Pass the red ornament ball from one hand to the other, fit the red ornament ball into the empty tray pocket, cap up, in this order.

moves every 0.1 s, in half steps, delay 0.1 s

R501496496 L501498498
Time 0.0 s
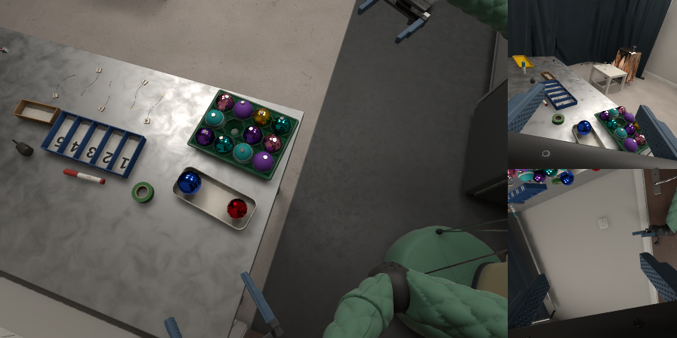C570 R567652393422507438562498422110e723703415 L476622245450512586587504550110e574707244

R494498491 L503510503
R482502484503498503500 L504530516496500499497
R465508476508496506500 L505556530488502495500
R453512466513494509500 L507580544481506488497
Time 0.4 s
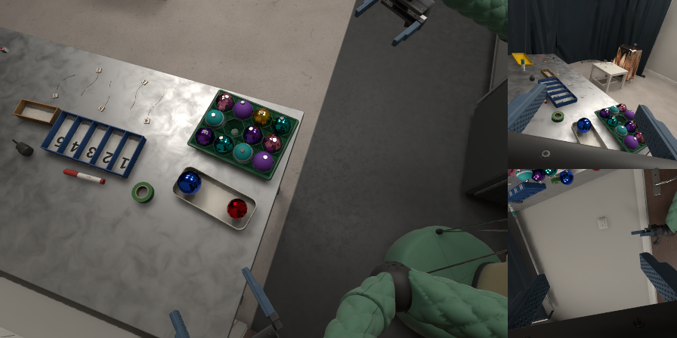C570 R564653391423507437563501422110e721703414 L477626247450514586587504549107e576709244

R445514462515494513500 L508596550474508486500
R443514458516492515500 L508602551472508486497
R443514458516492515500 L508598551472506486500
R443514458518492514500 L509598553472506486497
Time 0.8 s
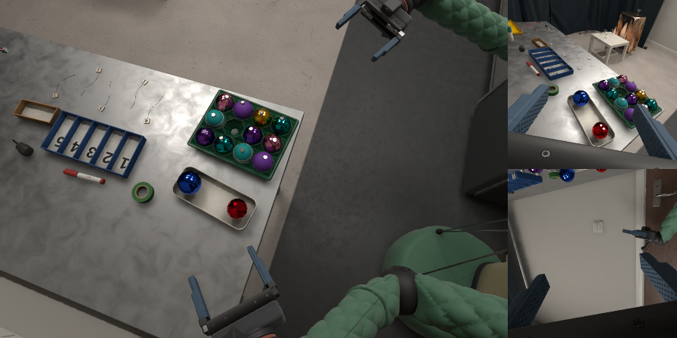C570 R552657384426506434567515427110e708707410 L478647258457534584590504544101e583717242

R443514460518494514500 L511600553470508487500
R444514458518494514500 L510598551472508486497
R444516458518492514500 L508598550471508484500
R443514458518492514500 L508598550471508484497
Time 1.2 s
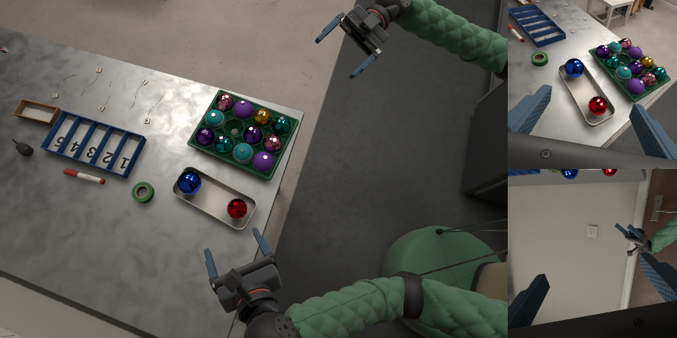C570 R540661375428507430568531433110e695710405 L480668271466555576592504539095e589723239

R443514460516492515500 L506596550472506486500
R443514460516492515500 L506594550472506486497
R445514462515494513500 L506592548472506486500e501504487
R448514463515494513500 L505586544474506488497e495502489
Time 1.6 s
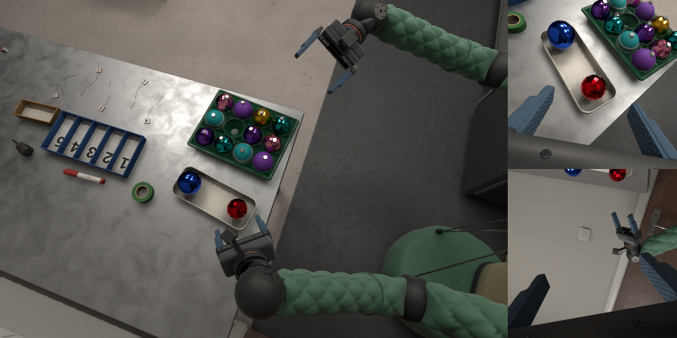C570 R527665368432508427568546442110e681712400 L481690282477574563594502533089e592726237

R459510469513496509500 L500568535482506492500e495500497
R469506475507498504500 L499550529490504494500e499498502
R482502486 L500528516
L501510506498500500500
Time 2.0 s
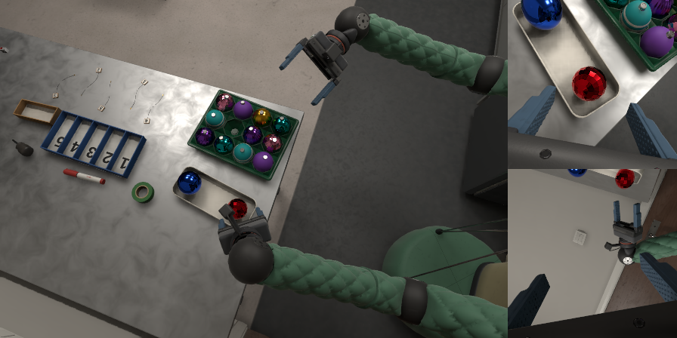C570 R518668362434510426567553448110e671711396 L480704290483582555595499530086e593727235

R501496496
hold
hold
hold
L501496496
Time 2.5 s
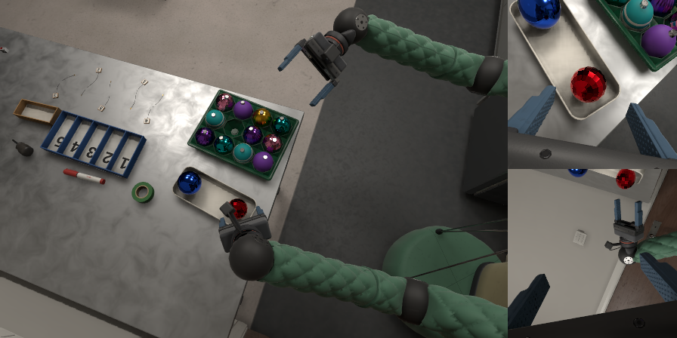C570 R518668362434510426566553448110e671711395 L480705290483582554595500530086e593727235

R503494495 L501494496
L501494496
hold
hold
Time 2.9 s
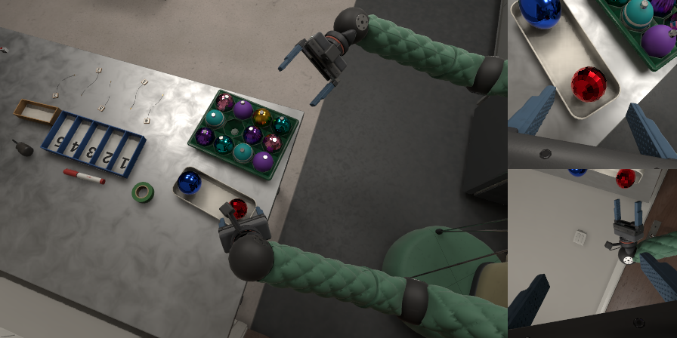C570 R518667361434510426566553448110e671711395 L480704290483582554595500530086e593727235

L500500498500500500497
L497512505
L493526514502500500500
L489540521502500500497
L486548526
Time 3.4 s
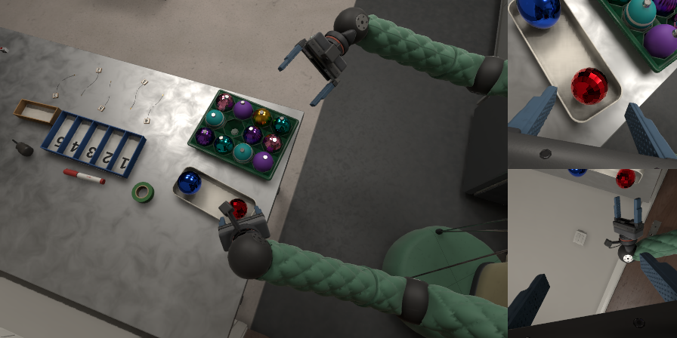C570 R518667361434510426566553448110e671711395 L479707292483582555595500530083e594727236

L490542525500500500497
L494530518
L495522514500498500497
R501496496 L498514507
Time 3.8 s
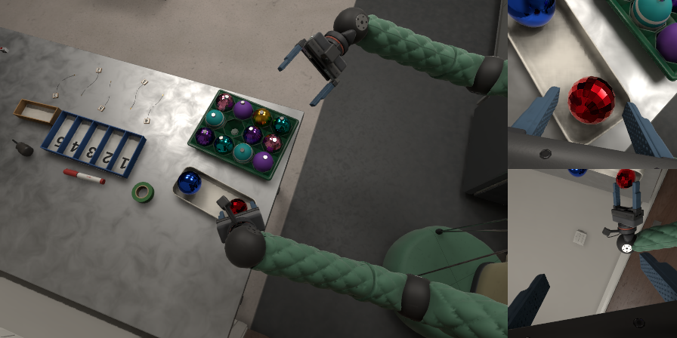C570 R518667362434510426566553448110e671711395 L477717297483582555596500530077e595728237

L500504502500500500497
L500500498
hold
L501498498500500502497
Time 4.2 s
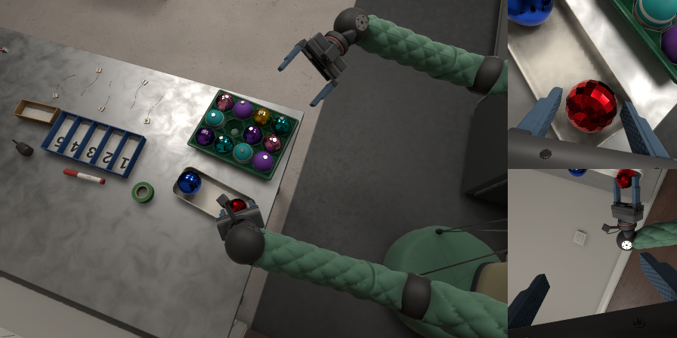C570 R518667361434510426566553448110e671711395 L476719298483582554595499530071e596728238

R501496498 L501496498500500502497
L501496498500500500497
hold
L501498498502500500497
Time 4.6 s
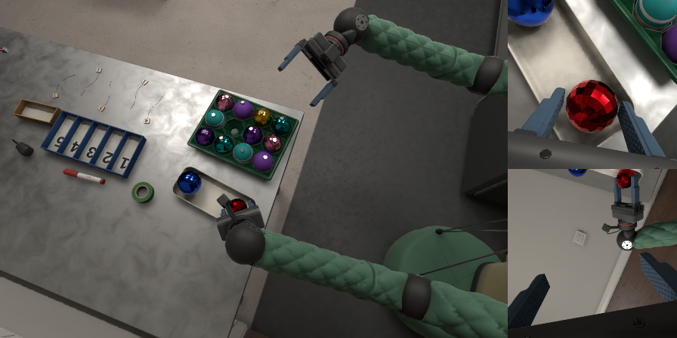C570 R518667361434510426566553448110e671711395 L476719299483582554595500530065e596728238

hold
L501498498500500500497
hold
L501496498500500500497
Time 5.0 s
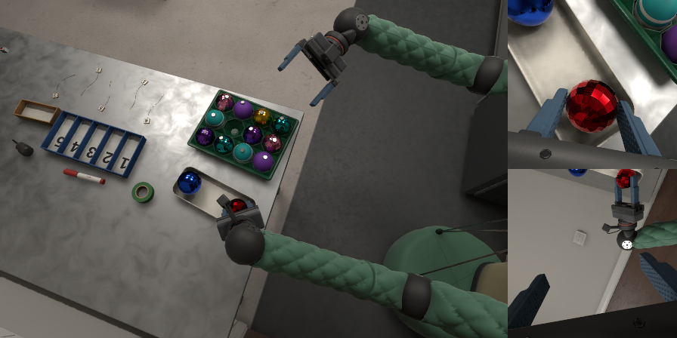C570 R518667361434510426566553448110e671711395 L476719299483582555595500530060e596728238

hold
R499498496500500502497 L500494498500500500497
R487502489502498501500 L501476498500500500497
R472508480507496502497 L501456498504500499497
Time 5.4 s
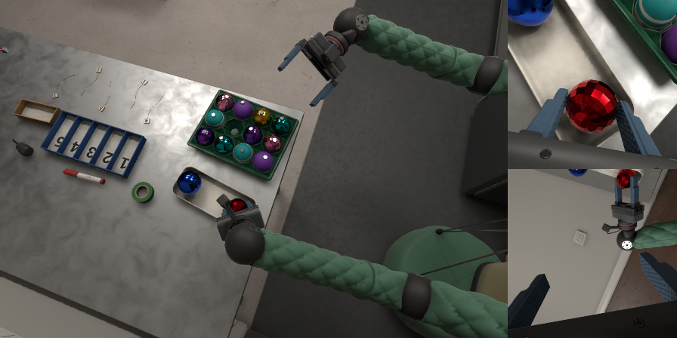C570 R518667361434510426566554448110e670711395 L476719299483582555595500530059e596728238

R465510474509494504497 L503446503512500491497
R465512474509494504500 L504444509520502483497e474472527
R465508476511496503497 L506442517526504479497
R468510477511496503500 L507446519528504479497
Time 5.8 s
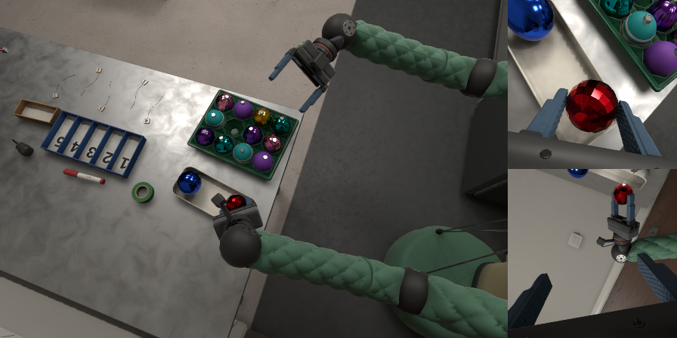C570 R511670357436512424567558453104e663710392 L477709300488578561595491529059e593724242

R467510475511494503500 L506446525530502478497
R469508475511494503497 L505450528528502479497
R469510475511496503497 L504452532528502479497e477468522
R469510475509496504497 L505458536528502479497e476478504
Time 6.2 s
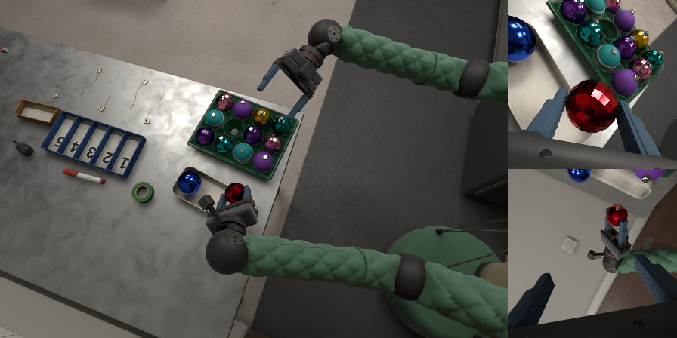C570 R503673353439517423567563461098e656707390 L478698305501565576593471523059e590718251

R469508473509494504500 L503460536528502479497e475482498
R469510475511494503497 L502464541530504478500e478480503
R469508473511494503497 L502466543530504478500e483476514
R471510474509496504500 L502468543528502479500e488478519
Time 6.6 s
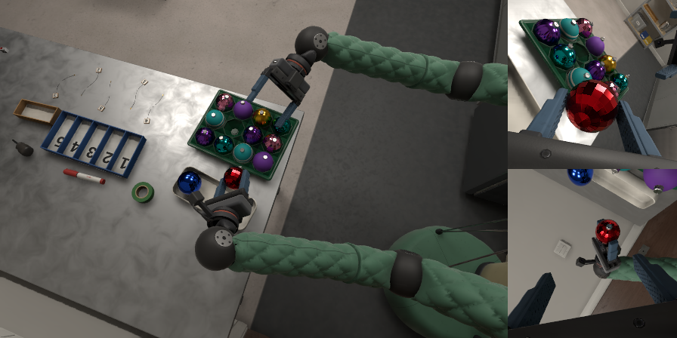C570 R496676347442521421567568469095e648705387 L478690314512547588587452513059e587715252

R475508475509496504497 L502472543526502481500e490480519
R478506477509496504497 L501478537522502482500e488484511
R480504476507496502497 L502482534519500485500e490484511
R484506477504498501497 L500488527512500491500
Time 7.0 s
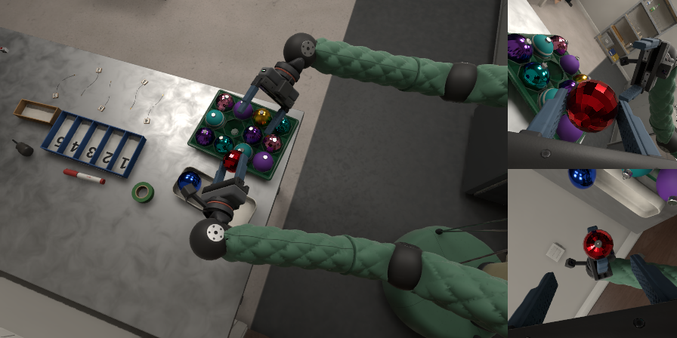C570 R490678343444524421566571476088e642702383 L478685323520527594579438502059e586712257

R492500485 L502492516507500496497
L501494504
hold
hold
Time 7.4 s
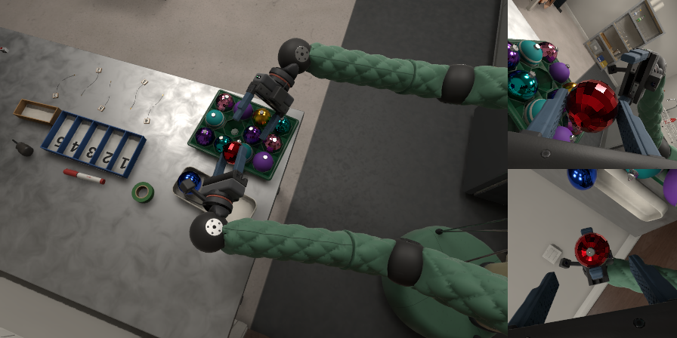C570 R488679340445526421565572478085e640701382 L478684327521521596576435498059e587711259

hold
hold
R490502484502502500500
R480506468504502499497
R468510454506502499500
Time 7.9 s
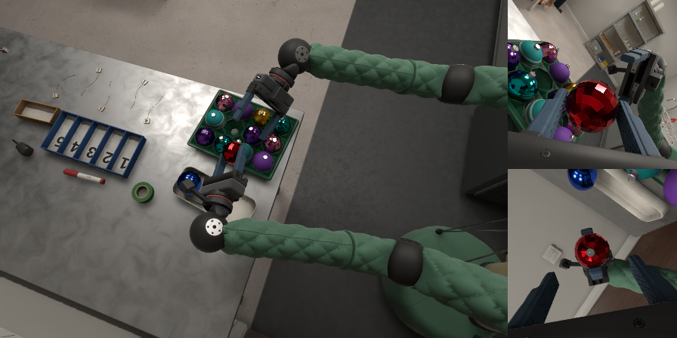C570 R487680339444526421565572477085e639701381 L478684327520521596576435498059e587711259

R463514451508504498500
R468514454506502499497
R479510464
R486504475500500500497
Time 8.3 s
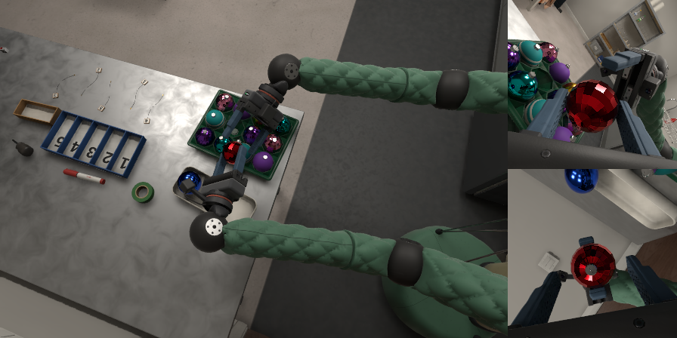C570 R480683330444530423566572480079e633700376 L478684327521521596576435498059e587711259

R489502482
R496500491500502500497
hold
hold
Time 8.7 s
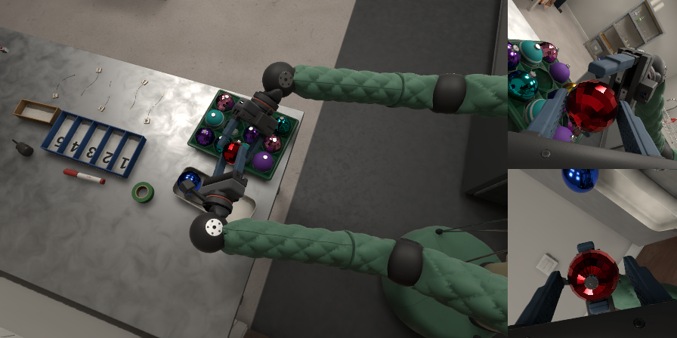C570 R477685326443530423566572479073e631699373 L478684327520521596576435498059e587711259

R502496500500500500497
R502496500500500500497
R502496500500500500497
hold
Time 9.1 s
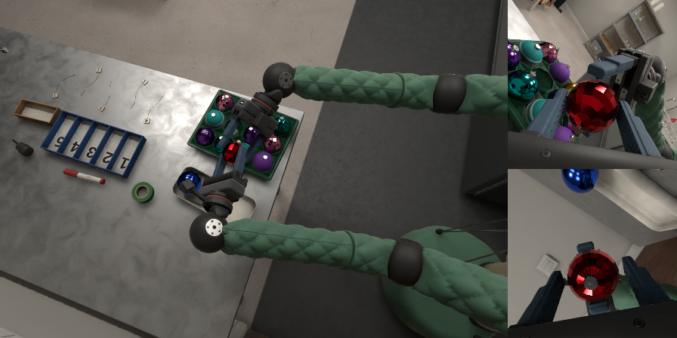C570 R477685326443530423566572479070e631699373 L478684327520521596576435498059e587711259

R501496498500500500497
hold
R504496499500500502497
R504496499
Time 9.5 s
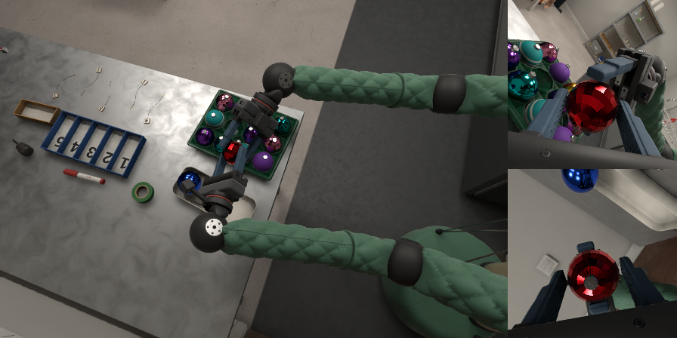C570 R477685326443530423566572479064e631699373 L478684327521521596576435498059e587711259

R502496500500500500497
hold
R501496498500500500497
hold
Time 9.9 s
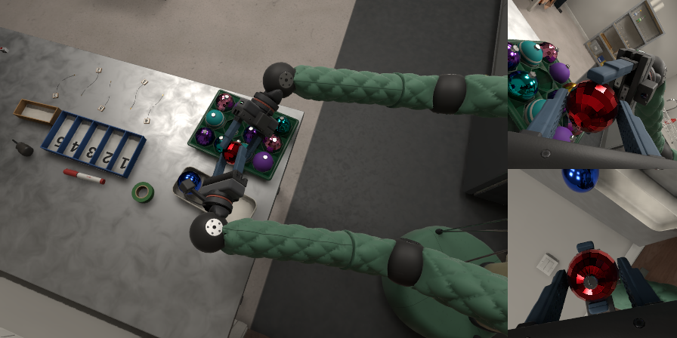C570 R477685326443530423566572479059e631700373 L478684327520521596576435498059e587711259

R502496500500500500497
R502496500500500500497
R502496500500500500497
R502496500500500500497
R501496498500500500497
R501496498500500500497 L501496498500500500525
R502496500500500500497
R502496500500500500497
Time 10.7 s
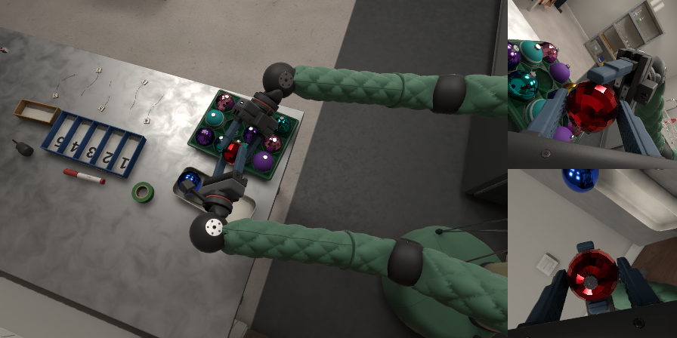C570 R477685326443530423566572479058e631700373 L478684327520521596576435498065e587711259

R502496500500500500497
R502496501502500500497 L501496496
R506496515506500499497 L499492478
R509494529509500496497 L494486458
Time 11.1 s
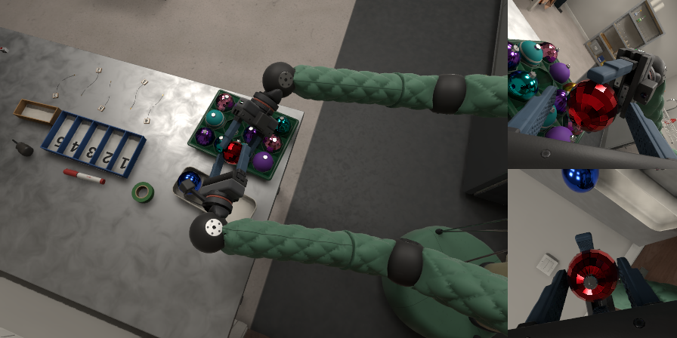C570 R477684326443530423566572479058e631699373 L478684327520521596576435498084e587711259

R508496533518502491497 L488476435
R503500530528502487497e479444534 L486468419
R499502529533502484497 L485464415
R498506533535502483500 L486464425
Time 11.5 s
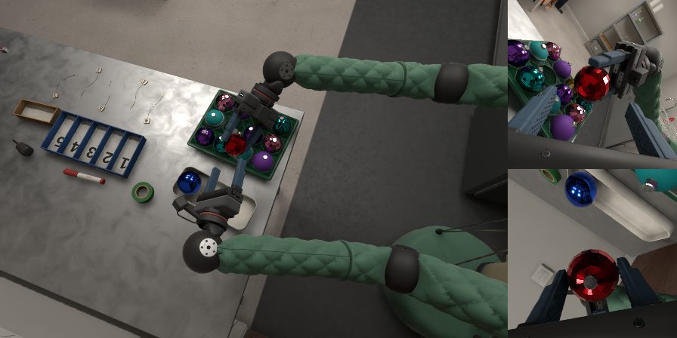C570 R478685332445543428570570488058e631693380 L475680314520521596576435498084e583711254

R497506532535500483500 L490468441
R498506533535500483500 L494474458
R498506533535502483500 L499484480
R498506533535502483500
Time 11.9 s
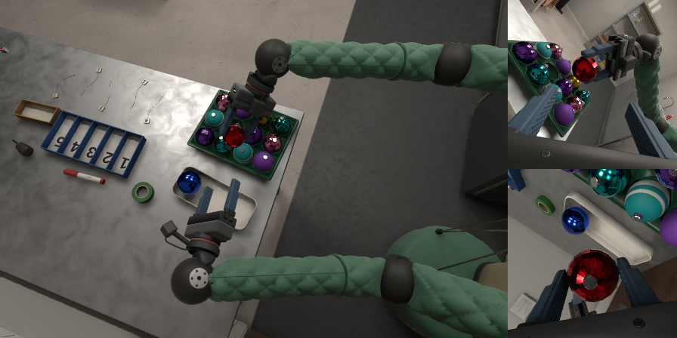C570 R477687339451566443579562504058e626680386 L472674302520521596576435498084e579710249

R498504533535502483500
R495506532535502483500
R495508530533502484500
R495508532533502484500
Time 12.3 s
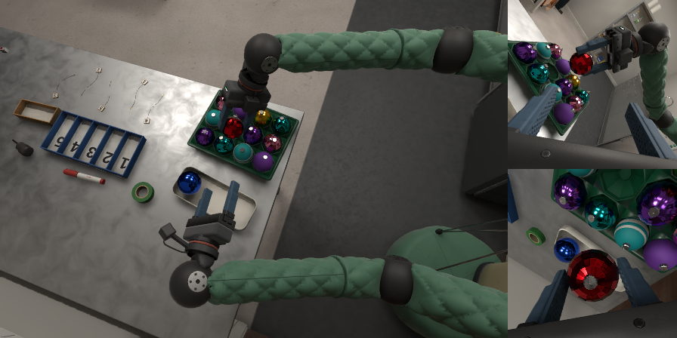C570 R475689347460584462586549517058e621669387 L472673301520521596576435498084e579709248

R497508532535502485500 L501496498
R497508532535502485500
R497512530535502483500
R497512530533502484500e455452459
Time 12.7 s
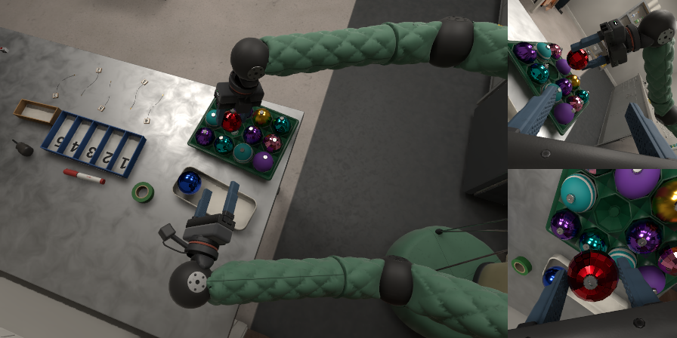C570 R474692354470594486591532527058e614659385 L472673301520521596576435498084e578709248

R498514527535500483500
R498514527533500484500
R499516523532502486500 L504494501
R502514518530502489500
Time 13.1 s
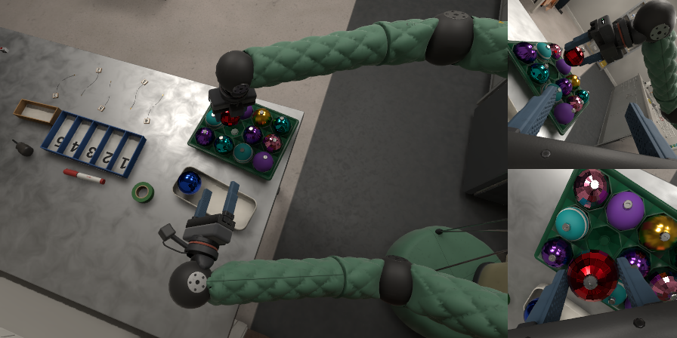C570 R473696360483598510594513532058e608650379 L472673301520521596576435498084e578710248

R505516511524502490500
R503516505515500492500
R503510503507500496500
hold
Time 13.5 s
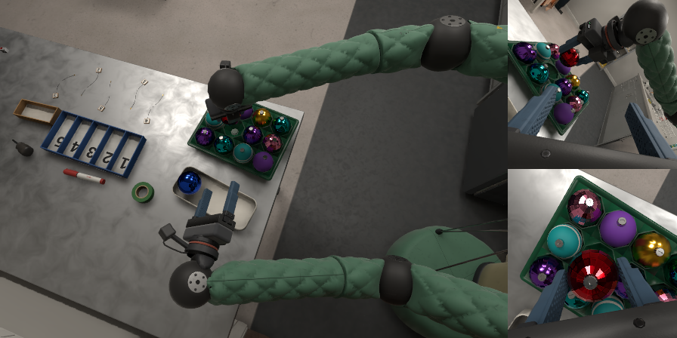C570 R473700363491596527595500532058e604648373 L472673301520521596576435498084e579710248

R504496501
R504496501
hold
hold
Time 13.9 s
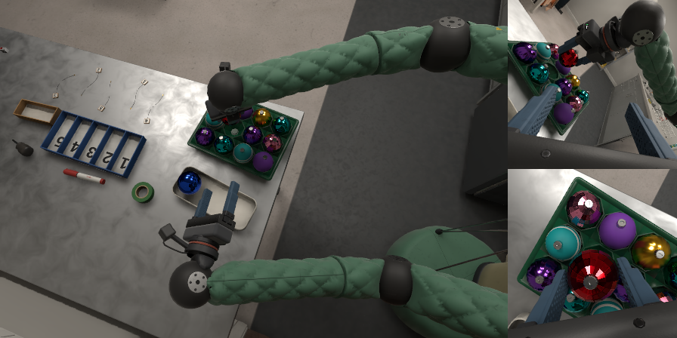C570 R473701363491596528595500532058e603648373 L472673301520521596576435498084e579710248

hold
L505496505
hold
hold
hold
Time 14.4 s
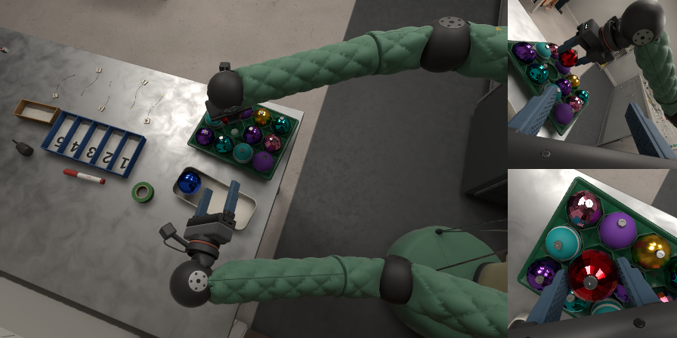C570 R473701363491596528595500532058e603648373 L472673301520521596576435498084e579710249

R504520499
R504544499
R504562501
R504564501
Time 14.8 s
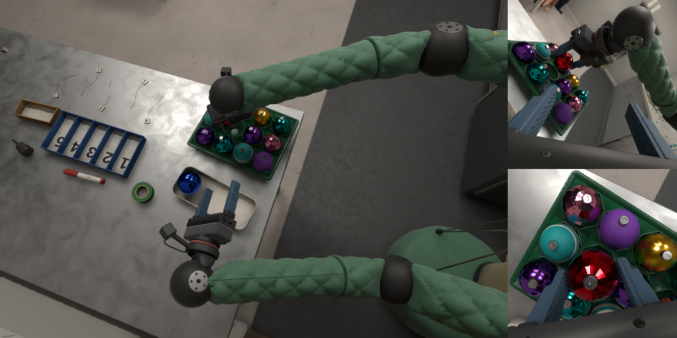C570 R473707363491596528595500532058e603651372 L473673301520521596576435498084e579710249

R504550501e487518464
R506536501
R504518501
R504512499
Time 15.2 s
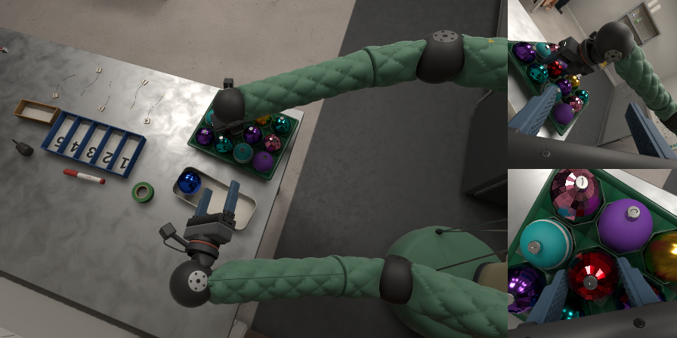C570 R473718363491596528595500532058e604655370 L472673301520521596576435498084e579710249

hold
R504500501500502500497
hold
R504500501500500500500
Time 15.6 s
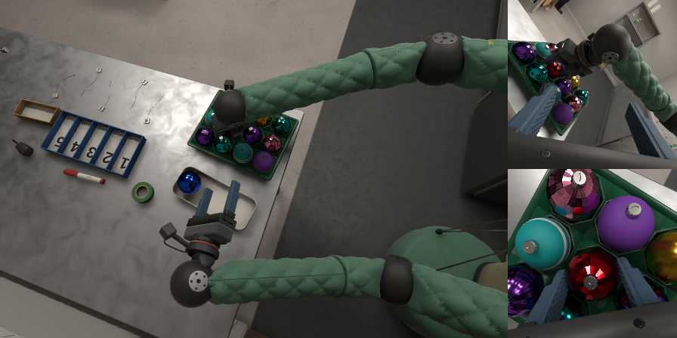C570 R473719363491596528595500531058e604656370 L473673301520521596576435498084e579710249

hold
hold
R504496501
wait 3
R504496501500500500515
hold
hold
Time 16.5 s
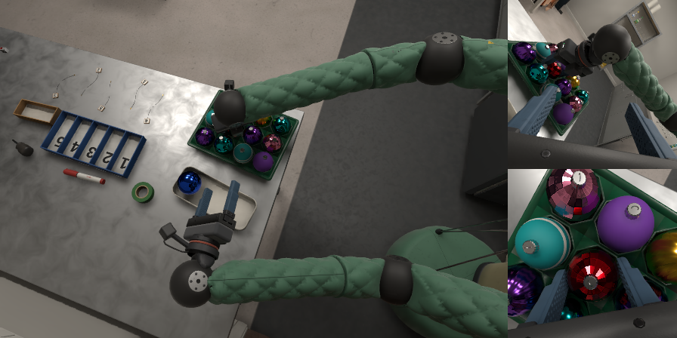C570 R473719363491596528595500532066e604656370 L472673301520521596576435498084e579710249

hold
R503488497
R506470490
R508444484
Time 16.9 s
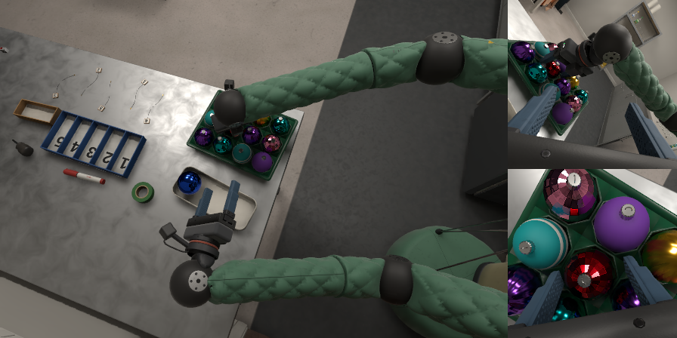C570 R473718363491596528595500532073e604656370 L472673301520521596576435498084e579710249

R511418479
R512402472
R511402470e483458488
R510414475
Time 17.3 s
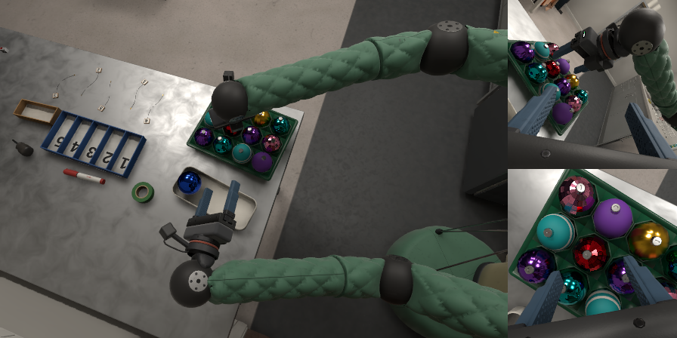C570 R475701358491596528595500532073e604651373 L473673301520521596576435498084e579710249

R508432484
R508454490 L502496501
R505476495
hold
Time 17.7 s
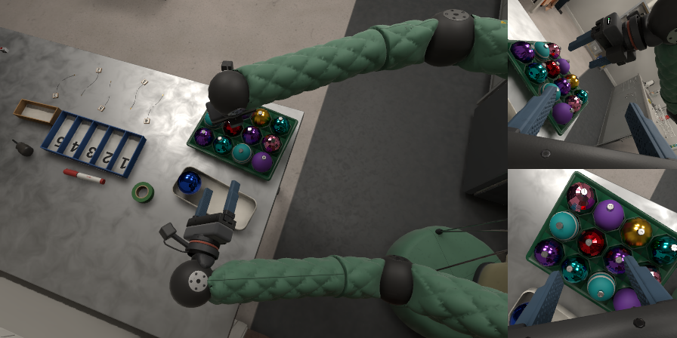C570 R476688354491596528595500532073e603645375 L472673301520521596576435498084e579710249

hold
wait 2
R506496501
R507496502
hold
